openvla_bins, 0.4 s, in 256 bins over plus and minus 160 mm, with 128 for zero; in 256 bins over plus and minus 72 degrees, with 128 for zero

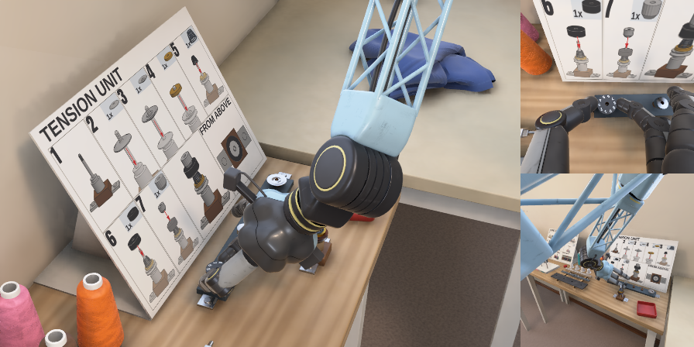R -54 132 1091, -60 46 66, 42 -52 74, 30, tips 0 -28 176, 30 106 170, 0 25 178, -30 106 170. Camera 778, 2 -82 -58

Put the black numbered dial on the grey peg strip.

128 129 129 128 128 128 55 128 125 128 128 128 128 128 132 129 128 128 128
